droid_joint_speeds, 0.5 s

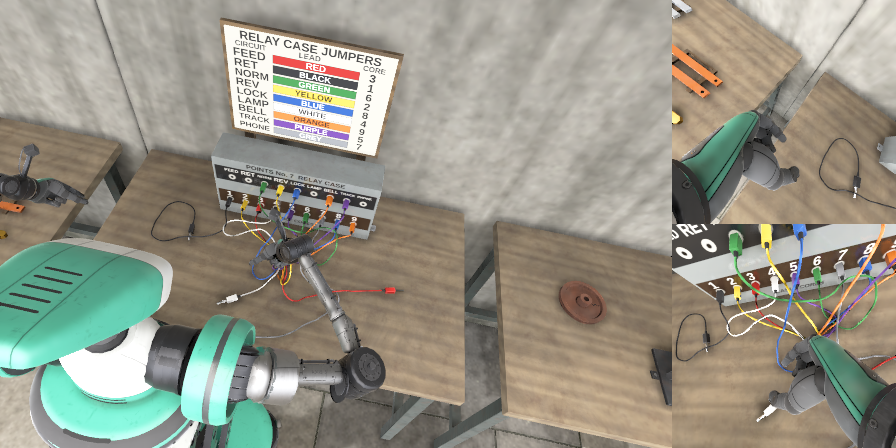R joints 30 62 -30 123 74 -72 84, 421 -148 974, -22 72 -66, 79 -26 -55, 28, tips 15 17 125, 15 77 126, 6 43 74, -10 40 66, -22 39 59. L joints -1 56 24 112 68 -82 78, 465 393 1022, 24 -70 -67, -58 -66 48, 27, tips 15 -17 125, 16 -76 125, 6 -43 74, -9 -40 66, -21 -39 60. Torso joints 297. Base. Camera -199 -377 2055, 60 3 -80, 18 -98 11

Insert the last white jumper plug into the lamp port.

[-0.18, 0.07, -0.02, 0.12, 0.02, 0.31, -0.67, 0.72, 0.000, 0.000, 0.000, 0.000, 0.000, 0.000, 0.000, 0.000, 0.000, 0.000, 0.000, 0.000, 0.000, 0.000, 0.000, 0.00, 0.00, 0.00, 0.00, 0.00, 0.00, 0.00, 0.72, 0.000, 0.000, 0.000, 0.000, 0.000, 0.000, 0.000, 0.000, 0.000, 0.000, 0.000, 0.000, 0.000, 0.000, 0.000, 0.000, 0.000, 0.000, 0.000]
